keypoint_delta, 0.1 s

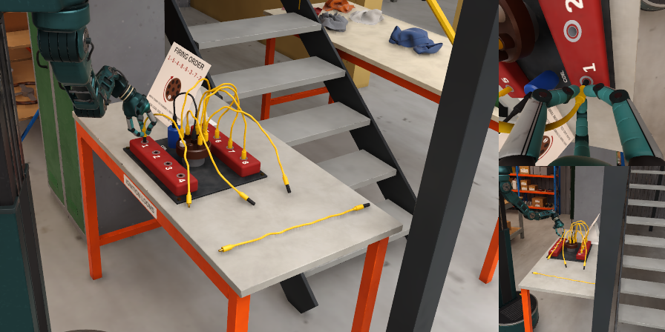R -318 992 1942, 20 96 21, -97 16 20, 10, tips 0 -13 151, 11 6 151, -12 7 151. Base. Camera 1952, 3 50 87, 100 -6 0

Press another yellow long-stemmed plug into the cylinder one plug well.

R500500500509498498491501502t500524485i470483475m530483476 B500500500
